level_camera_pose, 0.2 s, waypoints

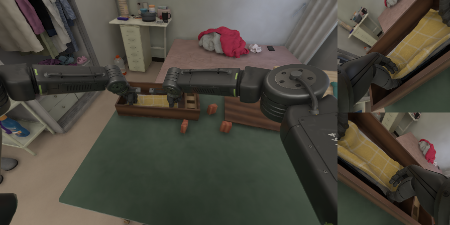R 13 444 467, -1 99 -12, 8 12 99, 20, tips 13 23 104, 20 55 106, 5 56 106, -9 33 55, -18 32 50. L -168 445 481, -1 99 -12, -8 -12 -99, 22, tips 13 -22 105, 20 -56 105, 6 -57 106, -8 -34 56, -17 -33 50. Base. Camera 480, 0 72 69, 100 0 0
R503611367499599488508512599020t500500500i500500500m500500500r500500500l500500500 L458611370499599488492488401022t500500500i500500500m500500500r500500500l500500500 B500500500

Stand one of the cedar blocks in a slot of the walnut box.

R503604367499599488508512599020m500499500r500501499l501500500 L458607370499599488492488401035t500507500i500494500m500494500
